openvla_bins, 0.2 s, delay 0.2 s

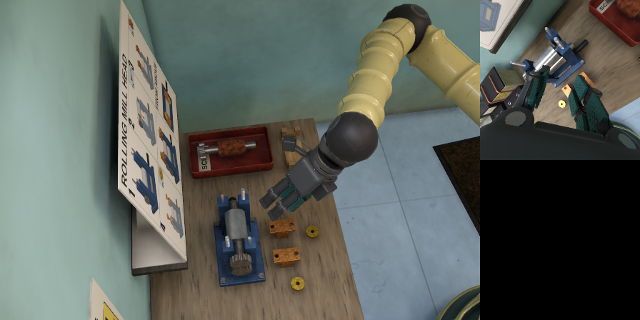R 83 85 1063, -47 54 70, 70 -25 67, 46. Camera 1143, -4 -55 -84

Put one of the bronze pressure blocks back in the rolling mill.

132 134 147 149 103 96 105
